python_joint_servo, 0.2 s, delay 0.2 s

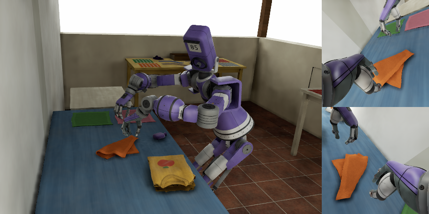R joints 103 42 -68 107 61 -72 33, 561 -81 938, 0 0 -100, 87 50 0, 23, tips 15 29 124, 21 66 125, 4 67 125, -13 68 122. L joints 115 56 -84 105 83 -55 8, 553 161 929, -1 0 -100, -75 66 0, 26, tips 15 -27 124, 21 -67 125, 4 -68 125, -13 -68 122. Torso joints 371. Base. Camera 820 1525 1560, -27 -91 -32, -96 27 5
right.servo_j([1.806, 0.729, -1.186, 1.868, 1.067, -1.253, 0.568])
right.gripper.move(0.023)
right.move_thumb(0.015, 0.029, 0.124)
right.move_index(0.021, 0.066, 0.125)
right.move_middle(0.004, 0.067, 0.125)
right.move_ring(-0.013, 0.068, 0.122)
left.servo_j([2.008, 0.986, -1.474, 1.830, 1.443, -0.961, 0.142])
left.gripper.move(0.026)
left.move_thumb(0.015, -0.027, 0.124)
left.move_index(0.021, -0.067, 0.125)
left.move_middle(0.004, -0.068, 0.125)
left.move_ring(-0.013, -0.068, 0.122)
torso.move(0.371)
base.move(0.000, 0.000, 0.000)

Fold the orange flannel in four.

right.servo_j([1.753, 0.704, -1.218, 1.975, 0.954, -1.270, 0.699])
right.gripper.move(0.026)
right.move_thumb(0.015, 0.026, 0.124)
right.move_index(0.021, 0.067, 0.125)
left.servo_j([1.945, 0.906, -1.440, 1.632, 1.631, -0.935, -0.257])
left.move_thumb(0.015, -0.027, 0.125)
left.move_middle(0.004, -0.068, 0.126)
